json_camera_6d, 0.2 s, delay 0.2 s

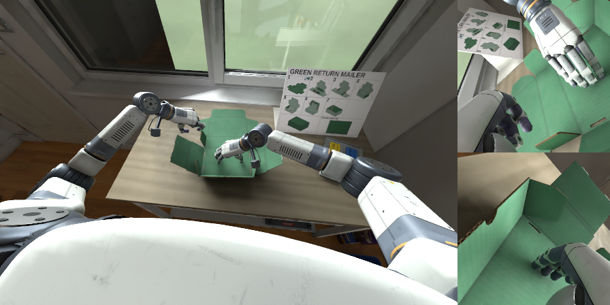R 6 39 714, -1 45 89, -100 -2 0, 88, tips 15 -5 124, 22 98 126, 4 99 125, -13 99 121, -28 98 106. L -155 -95 689, 6 36 93, -99 15 0, 21, tips 16 -21 106, 17 -70 108, 6 -44 74, -10 -40 66, -21 -39 59. Base. Head 10 57. Camera 1376, 0 -54 -84
{"right": {"position": [0.006, 0.039, 0.714], "rotation": [-0.014, 0.891, -0.453, -1.000, -0.015, 0.001], "gripper": 0.088, "thumb": [0.015, -0.005, 0.124], "index": [0.022, 0.098, 0.126], "middle": [0.004, 0.099, 0.125], "ring": [-0.013, 0.099, 0.121], "little": [-0.028, 0.098, 0.106]}, "left": {"position": [-0.155, -0.095, 0.689], "rotation": [0.141, 0.919, -0.367, -0.988, 0.153, 0.003], "gripper": 0.021, "thumb": [0.016, -0.021, 0.106], "index": [0.017, -0.070, 0.108], "middle": [0.006, -0.044, 0.074], "ring": [-0.010, -0.040, 0.066], "little": [-0.021, -0.039, 0.059]}, "base": [0.000, 0.000, 0.000], "head": [0.172, 0.995]}

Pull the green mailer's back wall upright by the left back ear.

{"right": {"position": [0.007, 0.049, 0.727], "rotation": [-0.013, 0.890, -0.455, -1.000, -0.011, 0.008], "gripper": 0.088, "thumb": [0.015, -0.004, 0.124], "index": [0.021, 0.098, 0.125], "middle": [0.004, 0.099, 0.125], "ring": [-0.013, 0.100, 0.121], "little": [-0.028, 0.099, 0.105]}, "left": {"position": [-0.127, -0.095, 0.760], "rotation": [-0.011, 0.904, -0.427, -1.000, -0.008, 0.009], "gripper": 0.022, "thumb": [0.017, -0.021, 0.106], "index": [0.017, -0.072, 0.107], "middle": [0.006, -0.044, 0.074], "ring": [-0.010, -0.040, 0.066], "little": [-0.021, -0.039, 0.060]}, "base": [0.000, 0.000, 0.000], "head": [0.174, 0.993]}
